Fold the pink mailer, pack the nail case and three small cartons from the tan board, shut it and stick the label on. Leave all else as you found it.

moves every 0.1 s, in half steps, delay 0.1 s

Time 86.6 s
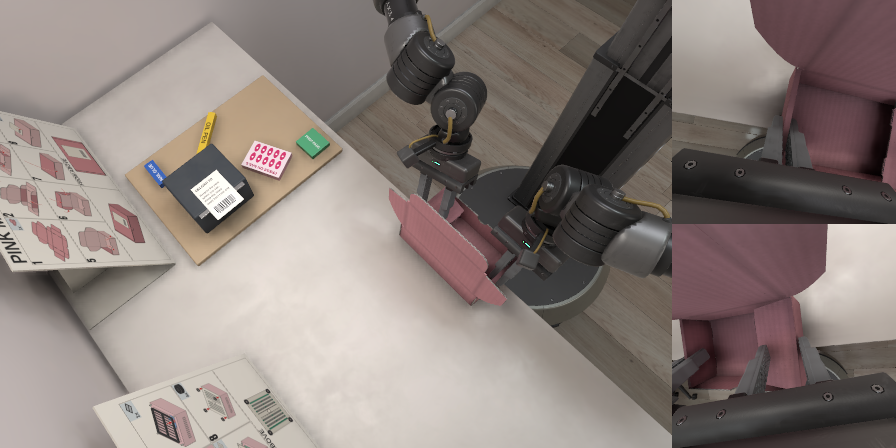C566 R526703341483590460430517569033e508644432 L553708310468590472435500576006e620641280

R496528501518512520490
R490530509511506510500
R488528511504502501490
R486520510502500499490
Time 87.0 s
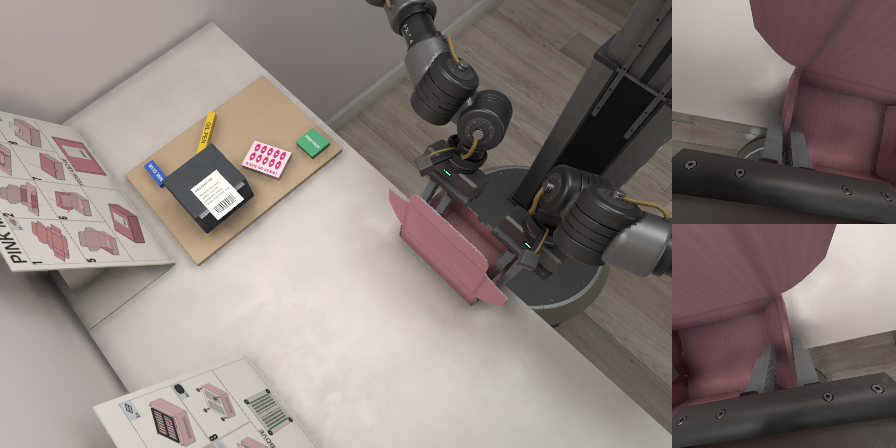C566 R525707342467590472434500575017e513647424 L553708310467590472435500576006e620641280

R491512506501500498492
R491512506504498499492
R493512504504498499493
R493512504
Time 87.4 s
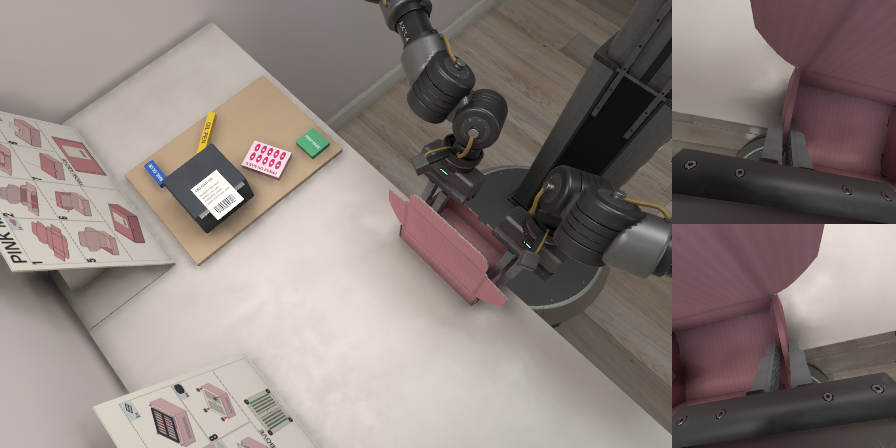C566 R524708343469590470434502575013e511646425 L553708310468591473435500576006e620641280

hold
R493514504
hold
R493520504
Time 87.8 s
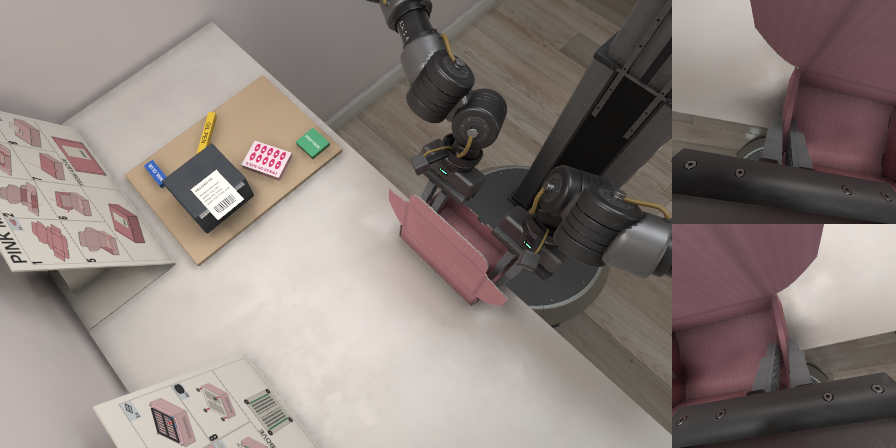C566 R524708343469590470434502575012e511646426 L553708310467590472435500576006e620641279

R493524504
R493530504
R493534504
R493538504e479484483
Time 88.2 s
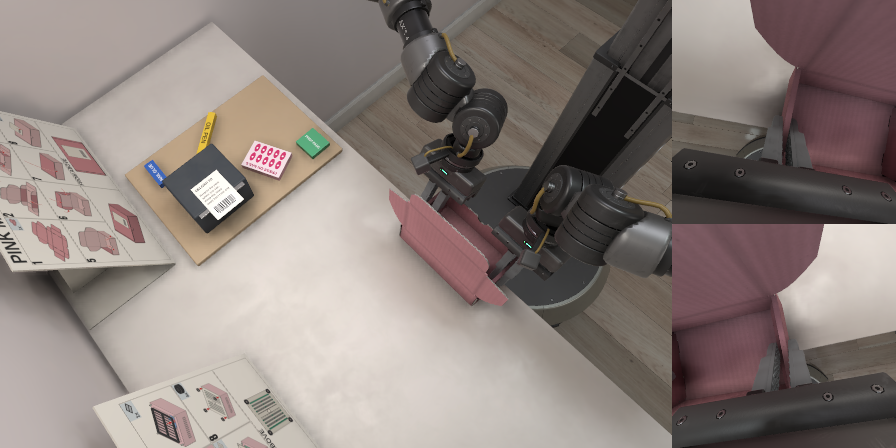C566 R524708343468590470434502575013e510646425 L553708310467590472435500576006e620640279

R493540504e483486482
R493532504e491494490
R493526506
R493524506
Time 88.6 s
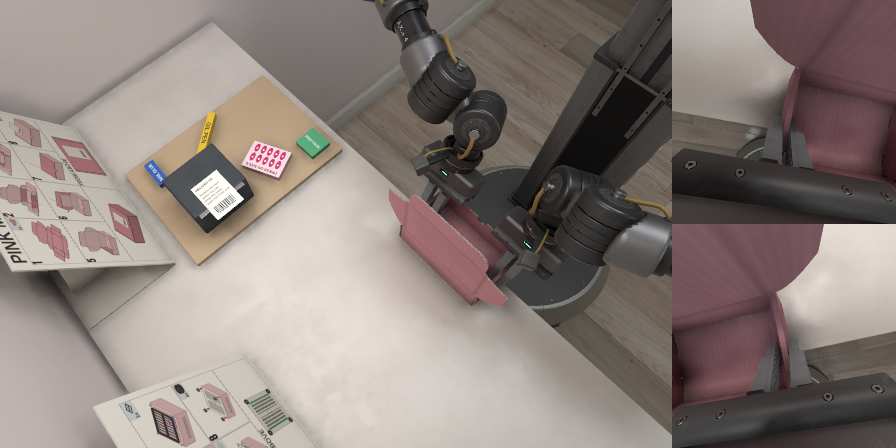C566 R524708343468590470434502575013e508644424 L553708310468590473435500576006e620640279

hold
hold
R495514505506500500500
R495504505
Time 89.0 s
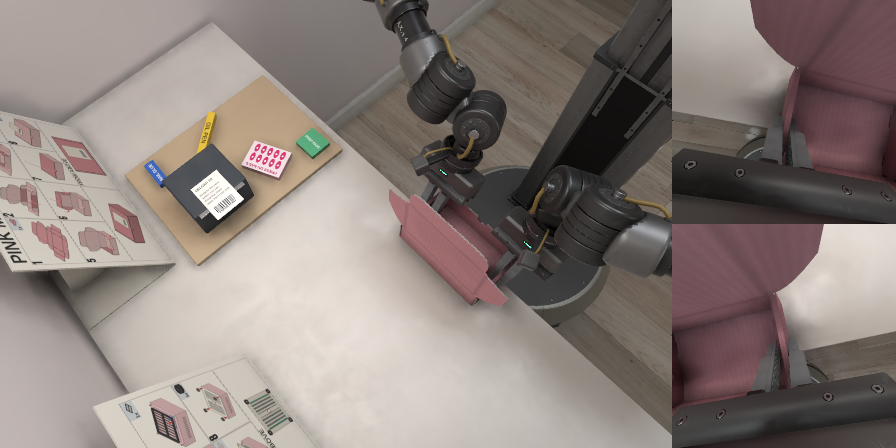C566 R524708343468590470434502575013e509645424 L553708310467590472435500576006e620640279

R495500505
R495498505
hold
hold
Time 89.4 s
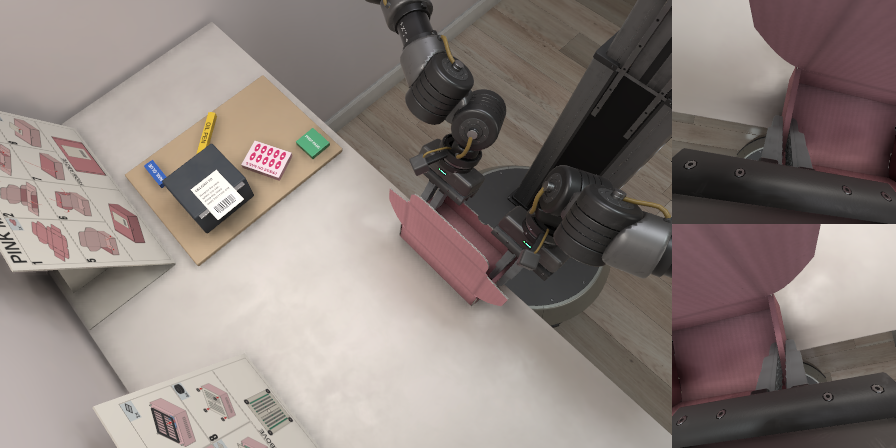C566 R524708344468591472434500575007e512647425 L553708310467590472435500576006e620641279

R499500498500500500500
R500502500
R500504500
R500510500
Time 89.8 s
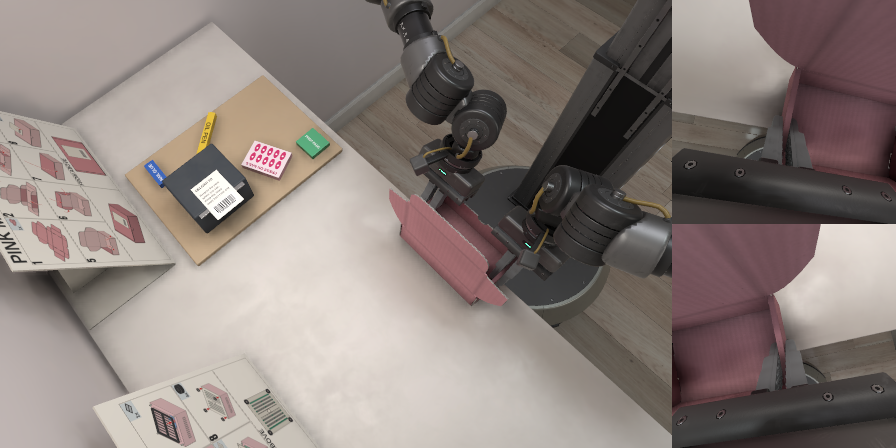C566 R524708344468591472435500576006e512647425 L553708310467590472435500576006e620640279

R499514498
R499520498
R499520498
R498520501
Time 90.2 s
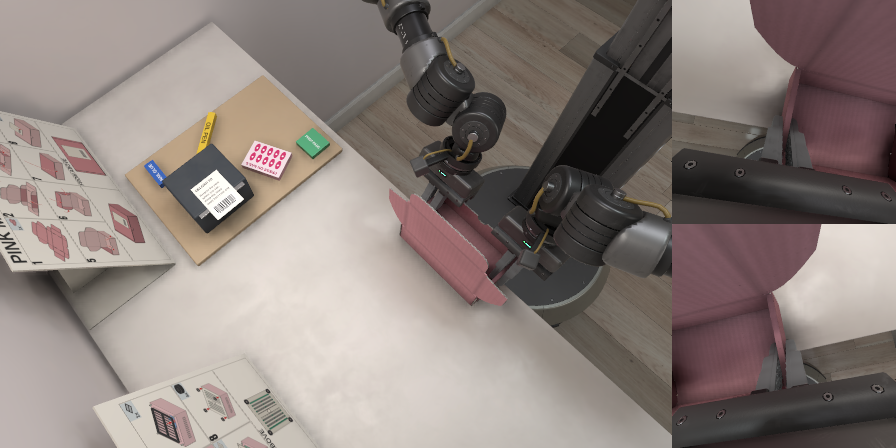C566 R524710344468590472435500576007e509645424 L553708310467590472435500576006e620640279

R498518501
hold
R499506498
R499498498
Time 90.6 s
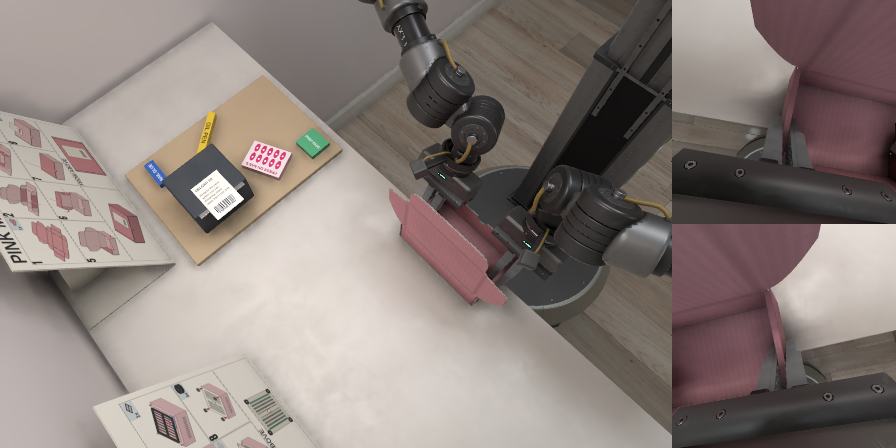C566 R524712344468590472435500576007e508644423 L553708310467590472435500576006e620640279

R499496498
hold
hold
hold
R491482496 L492486500
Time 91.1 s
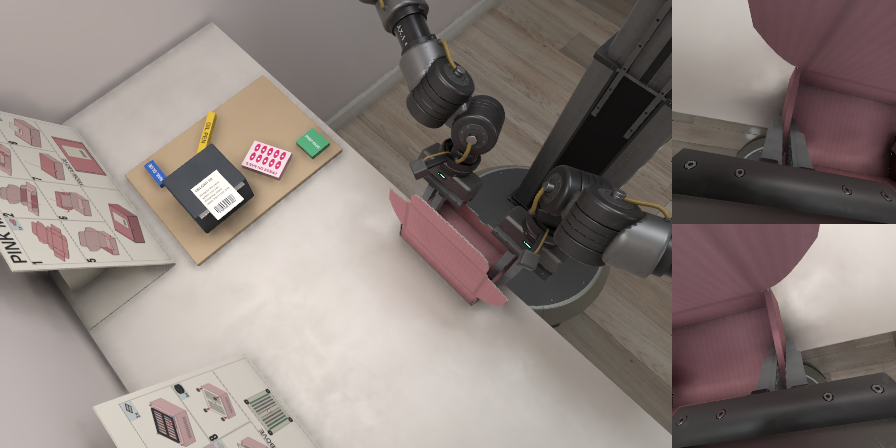C566 R524711343468591472435500576006e509645424 L553708310467590472435500576006e620640279

R478468495 L483470498e507528542
R461472494 L466470495e494522541
R451488496 L453488496
R441498495e469480500 L441498495
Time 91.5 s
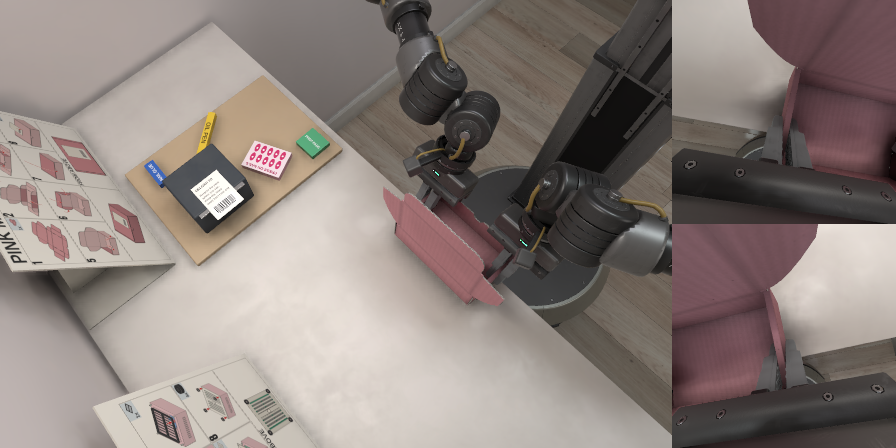C566 R520707343468591473434500575006e512647426 L550704310468591473435499576006e621644285

R440500493e467478498 L441502495
R451500494 L449502495
R466500496 L466500496
L484498500
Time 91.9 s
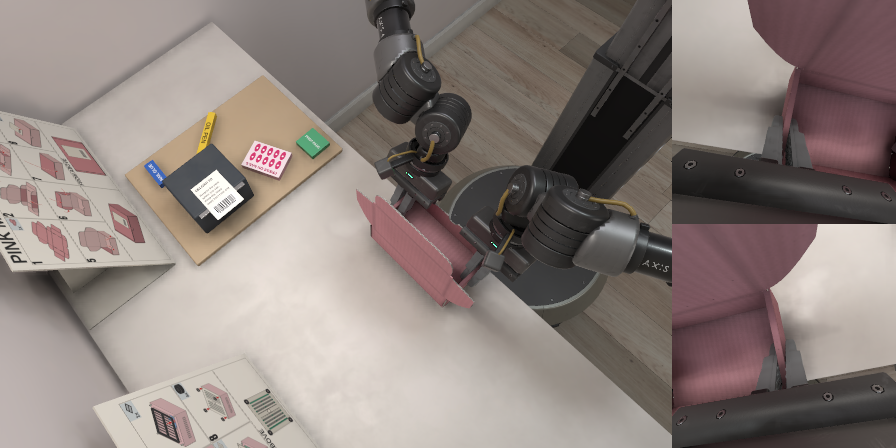C566 R509707342468591472434500575007e507644426 L539704309468591473435500576006e612640285

R496498501
R500498500
L498500501500500500500
hold
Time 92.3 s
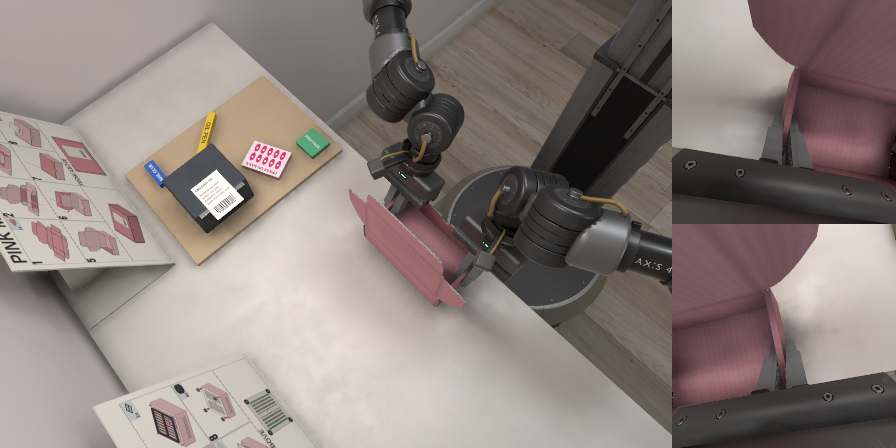C566 R507707342468591472434500575006e506643426 L536704309468591473435500576006e610640285

L500500500 B504500500
B517500500
B533500501
B544500503
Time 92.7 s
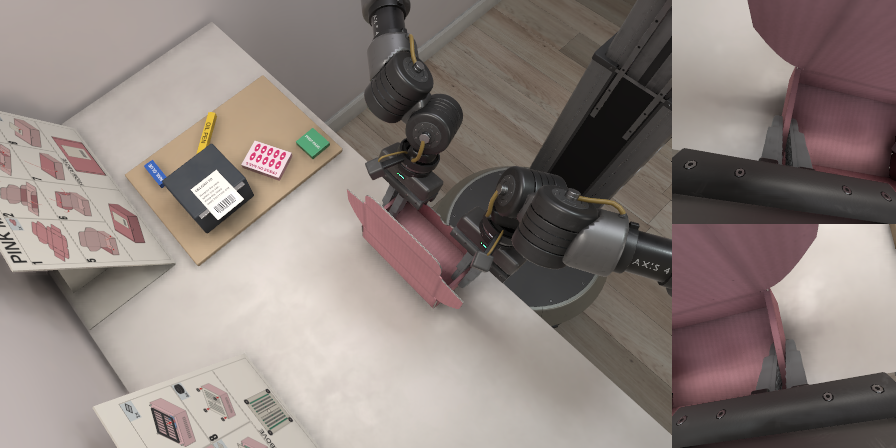C566 R506706341468590472435500576006e504643425 L535703308467590472435500576006e608640283

B545500504
B537500504
B520500503
hold
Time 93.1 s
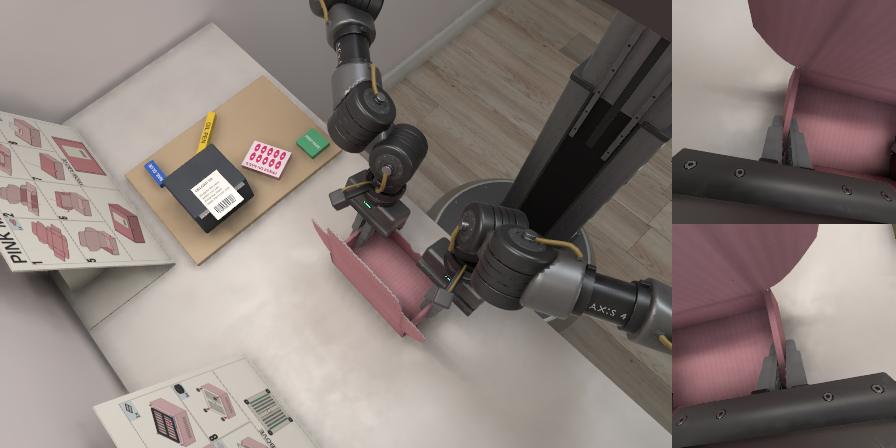C566 R491708328469591473435500576006e491643413 L520705294468591473435500576006e595640272

hold
hold
hold
hold
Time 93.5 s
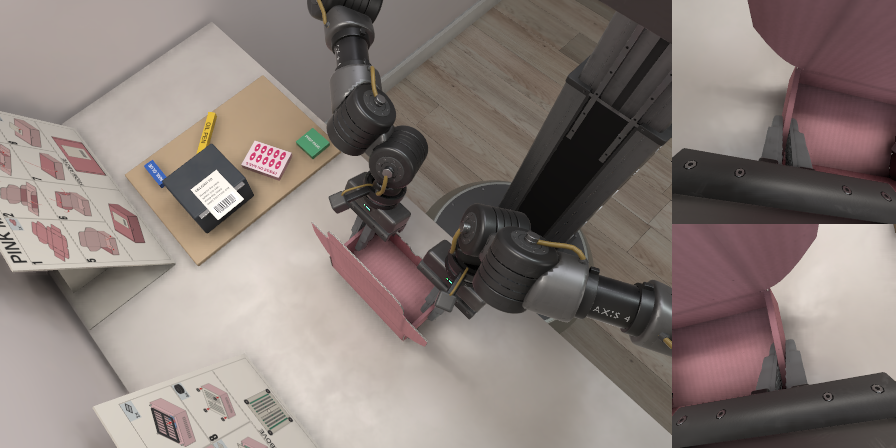C566 R493706328468590472434500575006e490643412 L522703295467590472434500575006e595640271

hold
hold
hold
hold
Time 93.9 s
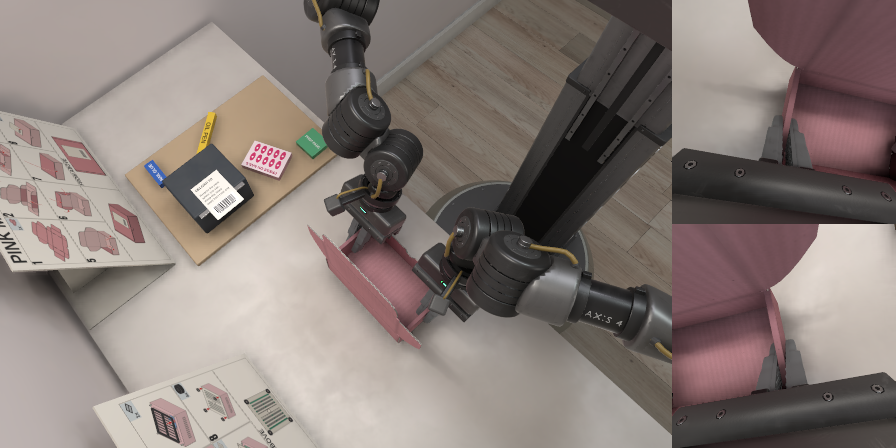C566 R490707327469591473434500575006e490643412 L520704294468591473435500576006e594640271

hold
R497512497 L498512499
R498520499 L498520499
R500524500 L500524500
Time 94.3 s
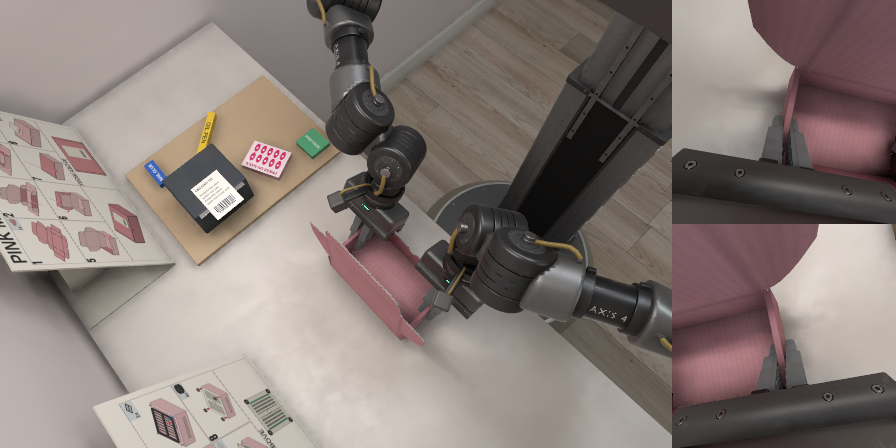C566 R491707328468591472434500575006e490643412 L521704295468591472434500576006e594639271

R502520501 L502522501
R502514501 L502514501
hold
hold
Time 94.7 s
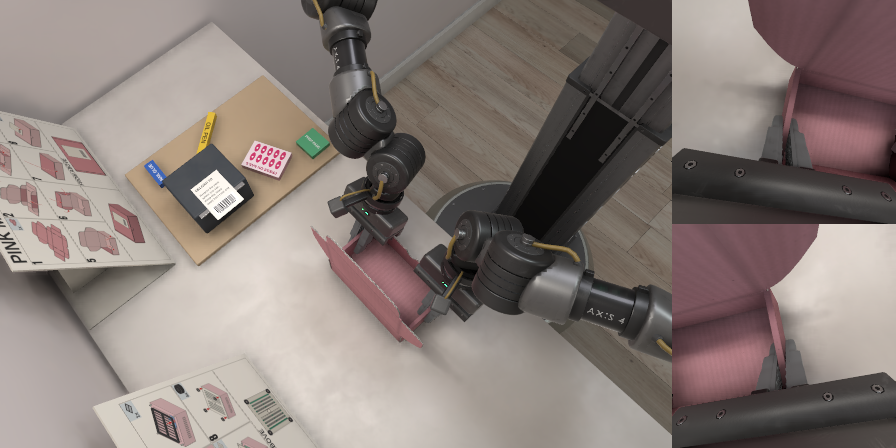C566 R491712328468591472434500576006e488641412 L521708295468591472434500576006e594638269

hold
hold
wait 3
R500500500500500500511 L500504500500500500511
hold
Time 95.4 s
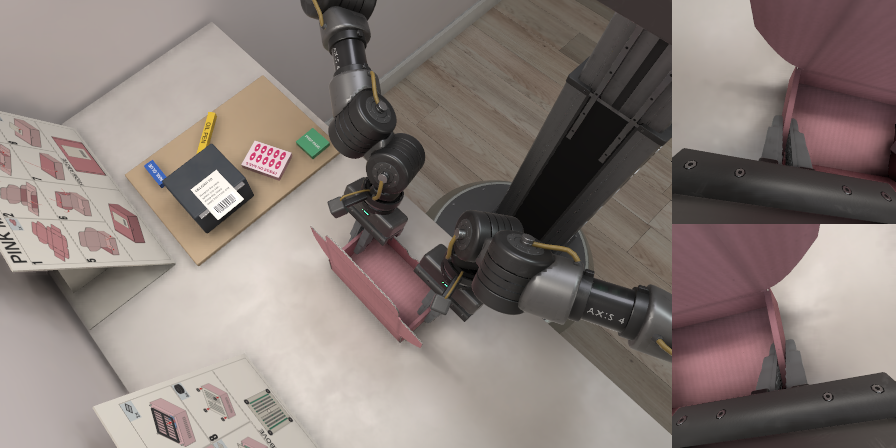C566 R491712328468591472434500575006e488641412 L521708295468590472434500576006e594638269

hold
L499500498
R500498500
R502482499 L500482500
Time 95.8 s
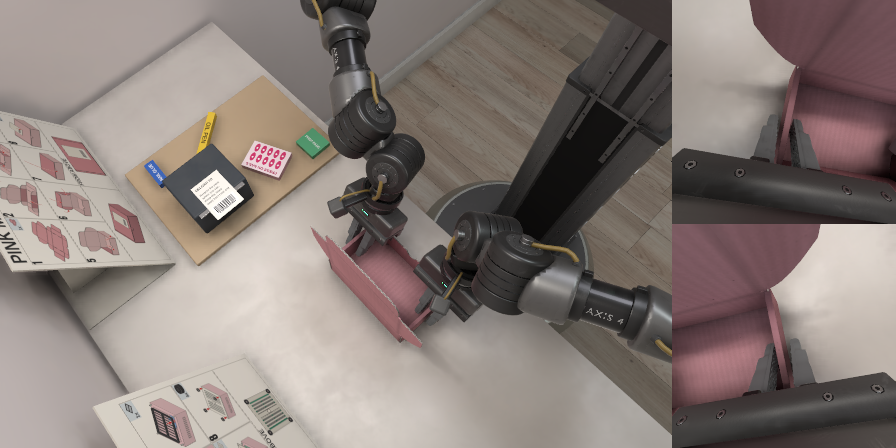C566 R491712328468591472434500575017e488641412 L521709294468591472434500576017e594638269

R502460499 L500462500
R500436500498500501500 L502440493501510502500
R495420503496500501519e555536498 L506432484500522506500e519496478
R488430509491500504500e522514513 L506442476498528509500
